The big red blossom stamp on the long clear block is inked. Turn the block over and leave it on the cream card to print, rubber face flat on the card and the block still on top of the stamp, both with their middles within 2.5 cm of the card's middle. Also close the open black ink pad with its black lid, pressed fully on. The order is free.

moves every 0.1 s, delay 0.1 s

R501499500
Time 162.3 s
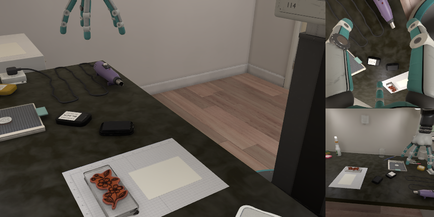C526 R450550490500600500556500417158t500410647i585472647m553573647r447573647l415472647e543446483

R500503495500501500500t500504500i496501500m498497500r502497500l504501500
R499508489500502500500t500507500i493502500m496494500r504494500l507502500
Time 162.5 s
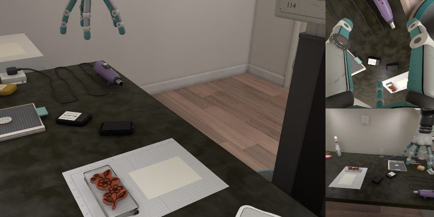C526 R450550490500600500556500417158t500410647i585472647m553573647r447573647l415472647e543446483

R497516481500506500500t500510500i491503500m494492500r506492500l509503500
R494522474500513500500t500510500i491503500m494492500r506492500l509503500
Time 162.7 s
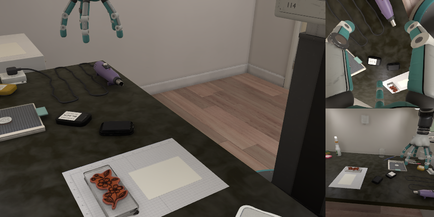C526 R449553487500600500554500416153t500416647i580474647m550568647r450568647l420474647e542448482

R493526470500517501500t500509500i490503500m494492500r506492500l510503500
R493527469500518501500t500506500i490504500m494491500r506491500l510504500
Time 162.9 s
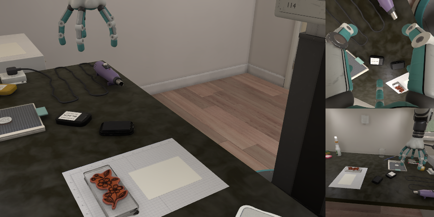C526 R448558481501600500544500410139t500422647i574476647m546563647r454563647l426476647e540451480

R493527470500519500500t500505500i490504500m494491500r506491500l510504500
R493528470500519500500t500505500i490504500m494491500r506491500l510504500
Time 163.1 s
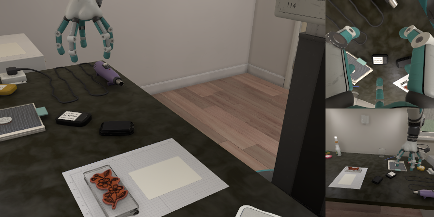C526 R446564474500600500531500405128t500426647i568478647m542558647r458558647l432478647e538455477

R493529470500518501500t500506500i496501500m498497500r502497500l504501500
R494529470500518501500t500507500i496501500m497497500r503497500l504501500
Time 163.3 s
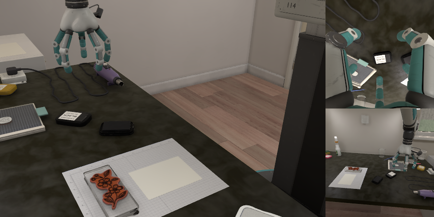C526 R444571468501600500518500402118t500430647i562480647m539553647r461553647l438480647e535461474

R494529470499519501500t500501500i499500500m499499500r501499500l501500500
R494529471499519500500t500504500i487504499m492489499r508489499l513504499
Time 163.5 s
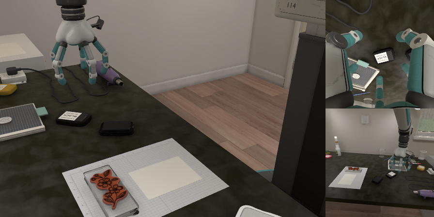C526 R442577461500600500504500400114t500434647i561480647m538552647r462552647l439480647e533467470

R494530473500518500500t500499500i499500500m500499500r500499500l501500500
R494531474500516501500t500503500i501500500m500501500r500501500l499500500
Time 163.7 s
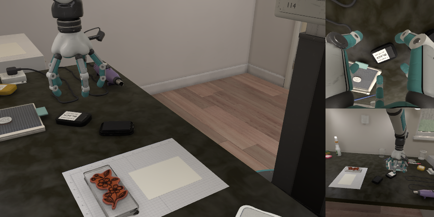C526 R441584455501600500490500401106t500435647i556482647m534547647r466547647l444482647e532474468

R495528479500512501500t500503500
R497522485
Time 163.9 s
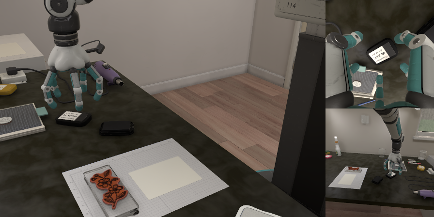C526 R439591450500600500479500402109t500435647i558481647m536549647r464549647l442481647e530482465

R499513493
R500504498
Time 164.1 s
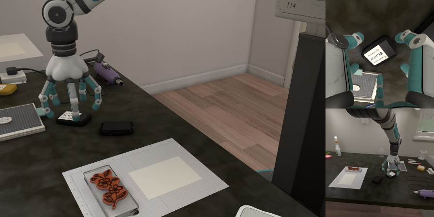C526 R439595447500600501476501403108t500437647i559481647m536550647r464550647l441481647e530489463

hold
hold
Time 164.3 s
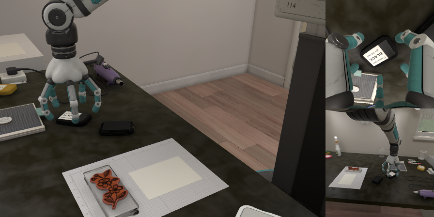C526 R438596447500600500476500403108t500438647i559481647m536550647r464550647l441481647e530490463

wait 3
R502498501
hold
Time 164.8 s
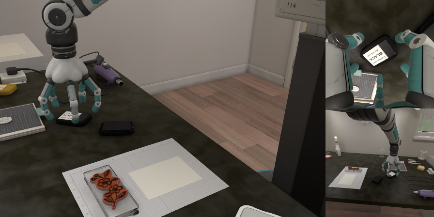C526 R438596447500600500476500403108t500438647i559481647m536550647r464550647l441481647e530490463

R502498500
hold
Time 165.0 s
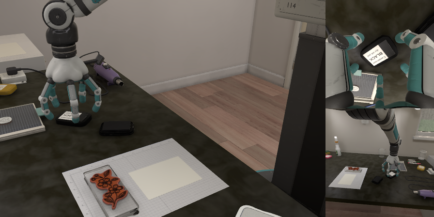C526 R438595447500600500476500403108t500438647i559481647m536550647r464550647l441481647e530489463

hold
hold
R501501501500501500500
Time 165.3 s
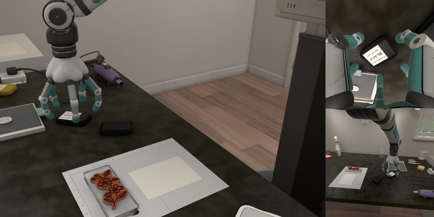C526 R439595447500600500476500403108t500438647i559481647m536550647r464550647l441481647e530489463

R501504501
R501505500
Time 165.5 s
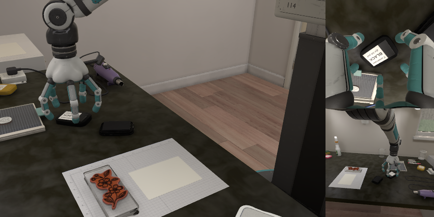C526 R439596447500600500475500403108t500438647i559481647m536550647r464550647l441481647e530490463

R501505500
R501504500
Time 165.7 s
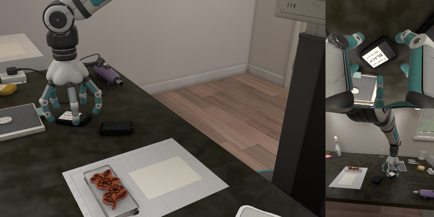C526 R439597447500600500475500403108t500438647i559481647m536550647r464550647l441481647e530491463

R501504500
R501505500
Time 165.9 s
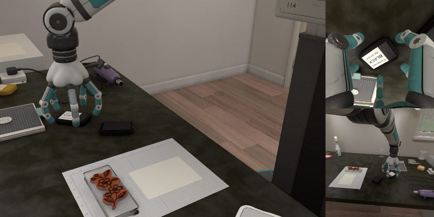C526 R439598447500600500475500403108t500438647i559481647m536550647r464550647l441481647e530492463

R502505500
R501504501
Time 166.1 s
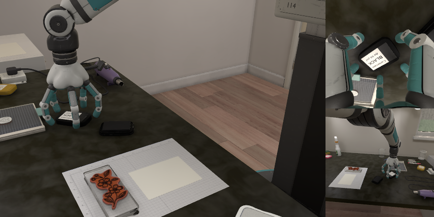C526 R439600447500600500475500403108t500438647i559481647m536550647r464550647l441481647e530494462

R501504501
R501505500
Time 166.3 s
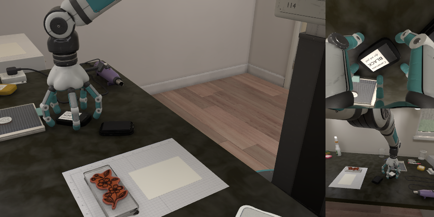C526 R439601447500600500475500403108t500438647i559481647m536550647r464550647l441481647e530494463

R501505500
R501499500r499500500
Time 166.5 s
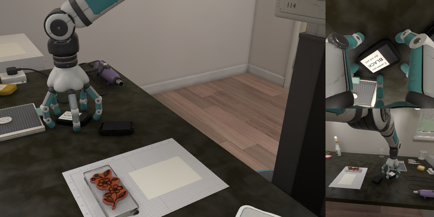C526 R438602447500600500475500403108t500438647i560481647m536550647r464550647l441481647e530496463

Ri499500500
hold
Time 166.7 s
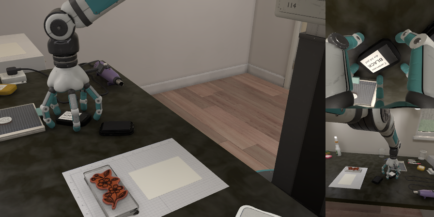C526 R439602447500600500475500403108t500438647i560481647m536550647r464550647l441481647e530496463

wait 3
Rm500499500r500499500l501500500
R502499500t500504500i496501500m498497500r503497500l504501500
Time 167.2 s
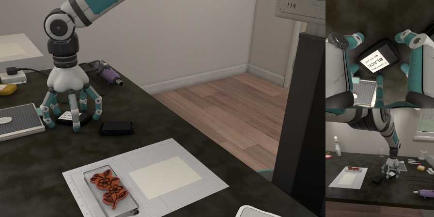C526 R438602447500600500475500403108t500438647i559481647m536550647r464550647l441481647e530496463

Rm497496500r503496500
Rt500504500i495502500l505501500
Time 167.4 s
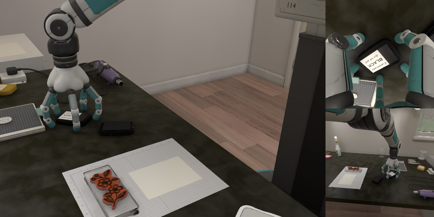C526 R439602447500600500475500403105t500439647i557481647m536549647r465549647l442482647e530496463

Rt500504500i495502500m497496500r503496500l505501500
Rt500504500i495502500m497496500r503496500l505501500
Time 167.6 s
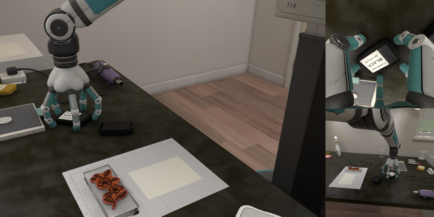C526 R439602447500600500475500403100t500442647i555482647m534547647r466547647l445482647e530496463

Rt500504500i495501500m497496500r503496500l505502500
Rt500505500i495501500m497496500r503496500l505502500
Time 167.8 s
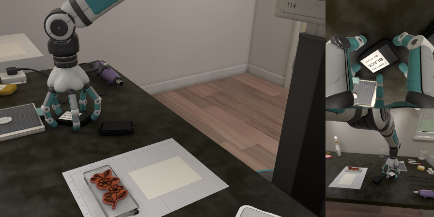C526 R439602447500600500475500403095t500444647i553483647m533545647r468544647l447483647e530496462

Rt500505500i500499500m497496500r503496500l500500499
Rt500505500i501500500m497496500r503496500
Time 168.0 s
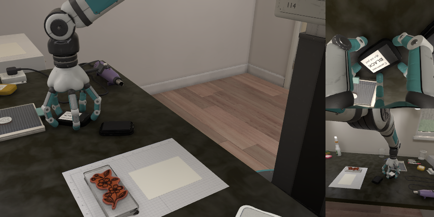C526 R439602447500600500475500403089t500447647i552483647m531543647r469542647l448484647e530496463

Rt500506500m497496500r503496500l500499500
Rt500506500m497496500r503496500
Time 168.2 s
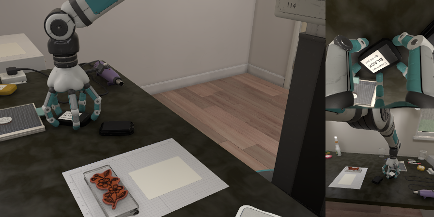C526 R439602447500600500475500403084t500450647i553483647m530541647r471540647l447483646e530496462

R501499501t500506500m497496500r503496500
Rt500506500m497496500r503496500
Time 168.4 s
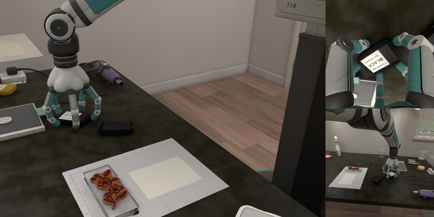C526 R439602447500600500475500403078t500454647i553483647m528539647r472538647l447483647e530496462

Rt500506500m497496500r503495500
Rt500501500m499499500r500499500
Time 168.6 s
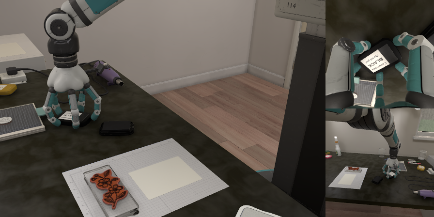C526 R439602447500600500475500403074t500457647i553483647m527537647r473537647l447482647e530496463

Rt500506498i492502499m495493498r505493498l508503499
Rt500513496i483505497m490486495r510486495l516506497
Rt500518494i476507495m486480492r514480492l523508495
R501492500i478507495m488481493l522507495
R502484500t500517494m489482493
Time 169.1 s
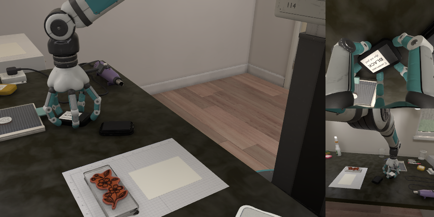C526 R439602447500600500475500403070t500458647i551484646m525536646r475536646l449484646e530496463

R509478495499498500500r511482493
R518477489500495500500i478506495
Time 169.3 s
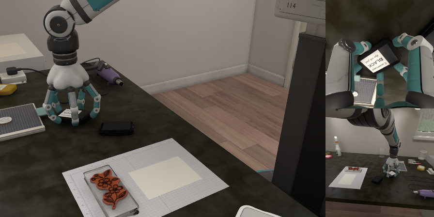C526 R439599447500600500475500403070t500458647i551484646m525535646r476535646l450484646e530492463

R527481484500492500500
R533488480500490500500
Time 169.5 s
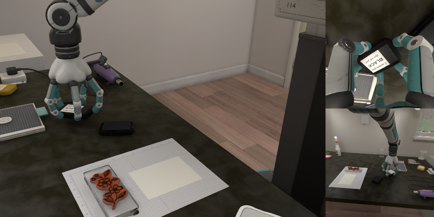C526 R442594445500600500479500402070t500458647i551484646m525535646r476535646l450484646e531483461

R535494479500490500500
R536497479500489500500
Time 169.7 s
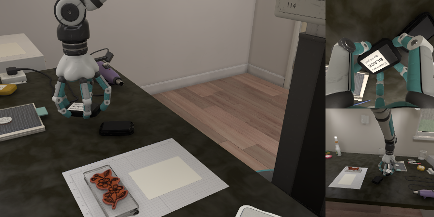C526 R449592440500600500486500401070t500458647i551484646m525535646r476535646l450484646e533474459

R535500480500489500500
R533501480500490499500m490482493r510481493l522505495
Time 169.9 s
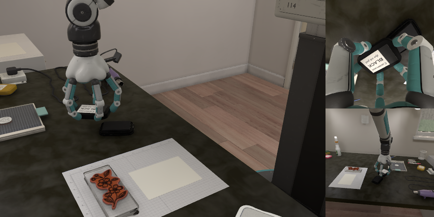C526 R456591436500600500494500400069t500458647i551484646m525535646r476535646l450484646e536467457

R526502484500493499500
R518504489
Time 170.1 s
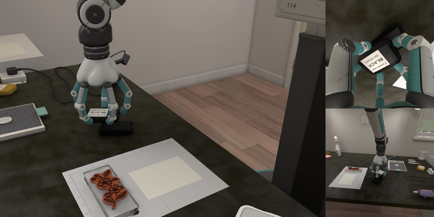C526 R463592431500600500501500400069t500458647i551484646m525535646r476535646l450484646e538463454

R510504495500499500500
R504501499
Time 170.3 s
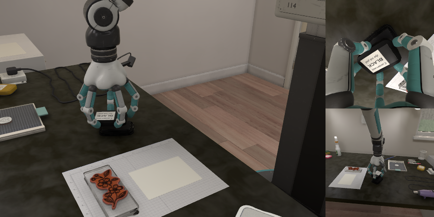C526 R467593429500600500504500400069t500458647i551484646m524535646r475535646l450483646e539461452

hold
Rm491482494
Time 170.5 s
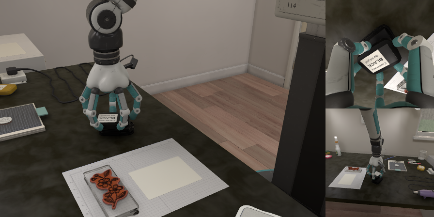C526 R468593428500600500505500400069t500458647i551484646m524535646r475535646l450483646e539461452

hold
R501500503500500499500
R502502506501499499500
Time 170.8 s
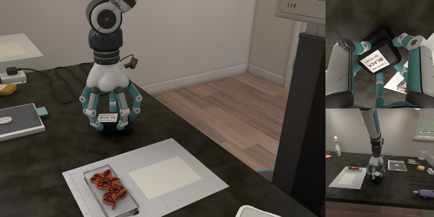C526 R468593428500600500505500400069t500458647i551484646m524535646r475535646l450483646e539461452

R503504508503499498500
R504506509505499497500
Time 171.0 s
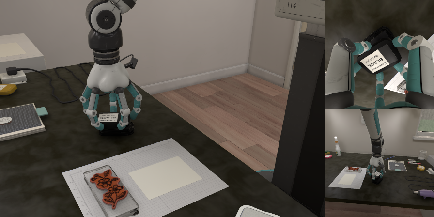C526 R469594429501600501505501400069t500458647i551484646m524535646r475535646l450483646e539462452

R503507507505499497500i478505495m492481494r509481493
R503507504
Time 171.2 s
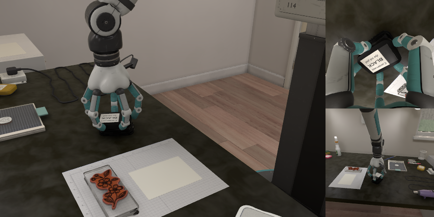C526 R469595431503600504506504400069t500458647i551484646m524535646r475535646l450483646e538463452

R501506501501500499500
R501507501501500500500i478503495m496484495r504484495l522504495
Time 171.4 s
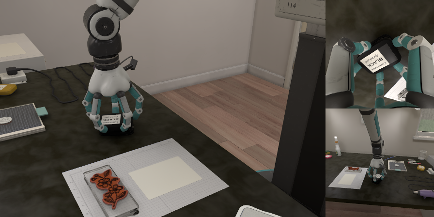C526 R470597432505600507507506400067t500456647i551485646m522534646r478533645l450485646e538465452

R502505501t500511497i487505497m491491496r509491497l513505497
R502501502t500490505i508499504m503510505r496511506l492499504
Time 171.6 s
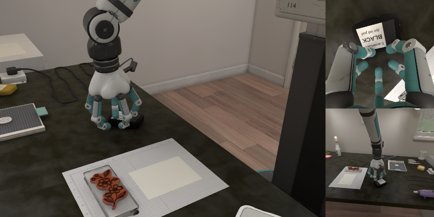C526 R470599432505600507506507400036t500473642i532488642m518519641r483518640l469488642e537466451

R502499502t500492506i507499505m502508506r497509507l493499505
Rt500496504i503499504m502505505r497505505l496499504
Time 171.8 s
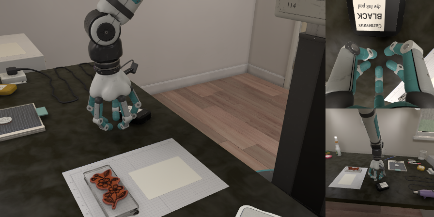C526 R470599432505600508506507400031t500475642i529490642m515518641r486518641l471490642e537466451

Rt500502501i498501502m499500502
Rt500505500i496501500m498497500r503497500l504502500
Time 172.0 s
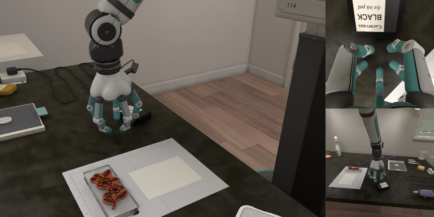C526 R470599433505600508507507400047t500468646i536488646m518525646r481525646l465488646e537466451

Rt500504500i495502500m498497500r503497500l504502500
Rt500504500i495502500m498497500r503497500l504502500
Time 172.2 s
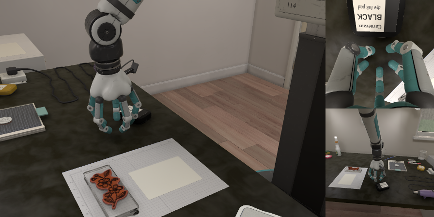C526 R470599433505600508507507400042t500471646i533489647m517523646r483523646l467489646e537466451

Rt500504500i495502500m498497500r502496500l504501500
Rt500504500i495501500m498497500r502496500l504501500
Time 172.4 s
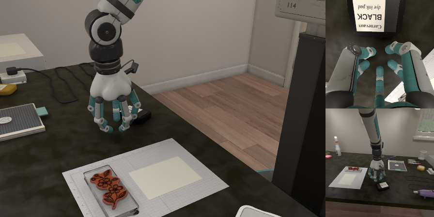C526 R470599433505600508507507400037t500474646i530490647m516522646r485522646l469490646e537466451

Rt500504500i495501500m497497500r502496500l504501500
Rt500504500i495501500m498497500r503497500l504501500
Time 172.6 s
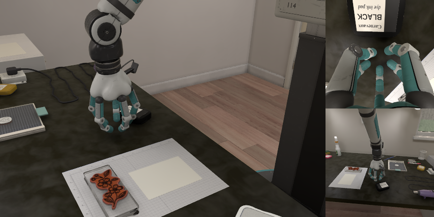C526 R470599433505600508507507400033t500476646i528491647m515520646r486519646l471491646e537466451

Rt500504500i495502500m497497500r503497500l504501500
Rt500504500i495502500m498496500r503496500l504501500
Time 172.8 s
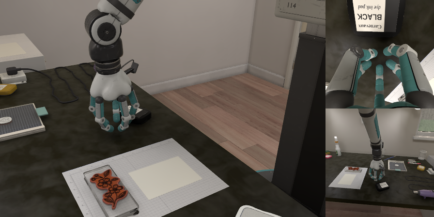C526 R470599433505600508507507400028t500478646i525492647m513518646r487517646l474491646e537466451

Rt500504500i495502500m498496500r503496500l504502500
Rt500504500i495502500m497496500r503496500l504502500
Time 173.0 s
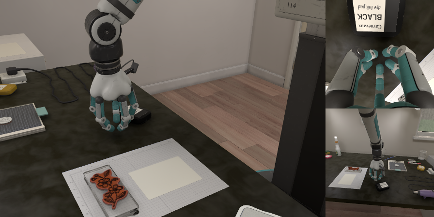C526 R470599433505600508507507400023t500481646i522493647m512517646r489516647l476492646e537466451

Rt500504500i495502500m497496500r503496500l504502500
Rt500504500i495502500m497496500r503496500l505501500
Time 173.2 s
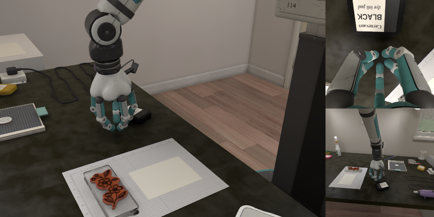C526 R470599433505600508507507400018t500483646i519494647m511514646r490513647l478493646e537466451

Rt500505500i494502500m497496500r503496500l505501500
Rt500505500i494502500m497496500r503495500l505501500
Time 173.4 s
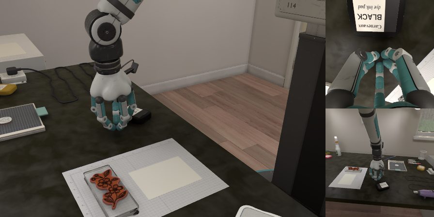C526 R470599433505600508507507400013t500486646i516495647m509512647r492511647l480494647e537466451

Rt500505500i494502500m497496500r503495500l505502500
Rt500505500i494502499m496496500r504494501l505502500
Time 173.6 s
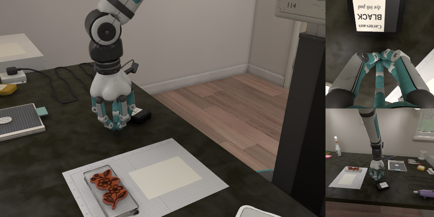C526 R470599433505600508507507400008t500489647i513496647m508510647r493509647l483494647e537466451

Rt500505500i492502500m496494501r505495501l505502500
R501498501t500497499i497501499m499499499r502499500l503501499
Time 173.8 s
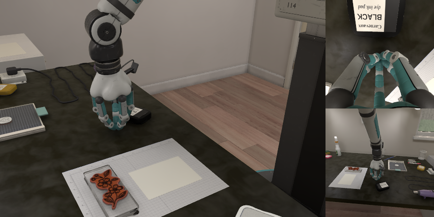C526 R470599433505600508507507400004t500491647i512497648m507509648r494507649l486495647e537466451

R501493501500502500500t500492500i503499498m502503498r497506497l499500499
R501489502499506500500t500488500i508497498m504506497r493511499l496499499
